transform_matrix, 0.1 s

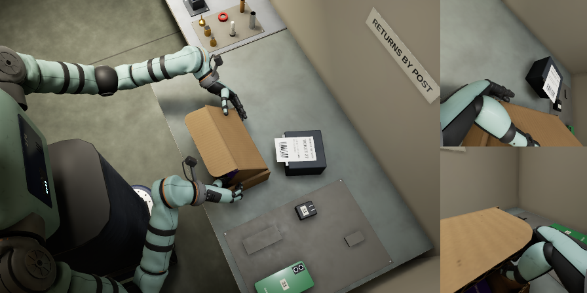R 523 -136 99, 57 43 -71, 60 -80 0, 18, tips 12 25 104, 18 56 105, 3 54 105. L 601 62 102, -3 -100 -8, -63 -4 77, 81, tips 13 8 104, 18 -86 105, 3 -86 105. Base. Camera 426 -387 1019, 10 37 -92, 94 -33 -3
right matrix: 0.565 0.600 0.567 0.523 0.423 -0.800 0.425 -0.136 0.709 0.000 -0.705 0.099; gripper: 0.018; thumb: 0.012 0.025 0.104; index: 0.018 0.056 0.105; middle: 0.003 0.054 0.105
left matrix: 0.774 -0.632 -0.033 0.601 -0.079 -0.045 -0.996 0.062 0.628 0.774 -0.084 0.102; gripper: 0.081; thumb: 0.013 0.008 0.104; index: 0.018 -0.086 0.105; middle: 0.003 -0.086 0.105
base: 0.000 0.000 0.000

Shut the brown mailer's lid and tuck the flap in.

right matrix: 0.564 0.600 0.567 0.508 0.423 -0.800 0.425 -0.141 0.709 0.000 -0.706 0.103; gripper: 0.016; thumb: 0.013 0.026 0.104; index: 0.018 0.054 0.105
left matrix: 0.774 -0.632 -0.033 0.601 -0.079 -0.045 -0.996 0.062 0.628 0.773 -0.084 0.102; thumb: 0.012 0.008 0.104; middle: 0.002 -0.085 0.105
